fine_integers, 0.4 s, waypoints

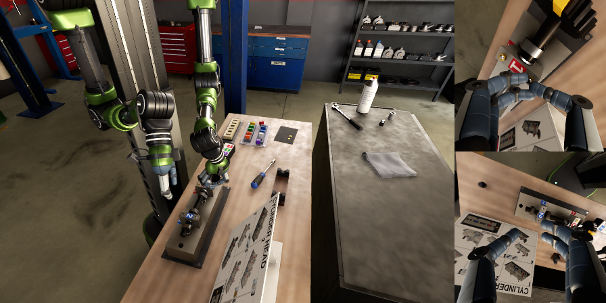R 448 -220 1109, 0 0 -100, -82 57 0, 35, tips 0 -27 146, 12 25 147, -12 25 147. L 386 -29 918, -13 -24 -96, 43 86 -27, 0, tips 0 7 128, 12 -12 132, -12 1 126. Base. Camera 907 -402 1599, -59 52 -62, 68 73 -2
44841,-22001,110936,14517,-27856,-34,3453,0,-2659,14558,1151,2506,14669,-1152,2502,14668,38574,-2921,91829,-7065,-29633,4038,0,0,698,12778,1151,-1156,13223,-1152,112,12563,0,0,0

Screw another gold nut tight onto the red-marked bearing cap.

44781,-22069,110944,14524,-27871,-40,3475,0,-2708,14582,1151,2516,14664,-1151,2512,14663,37981,-3315,91864,-19823,-21841,2905,0,0,-1006,11571,1151,887,11769,-1151,619,12199,-17,-19,-4
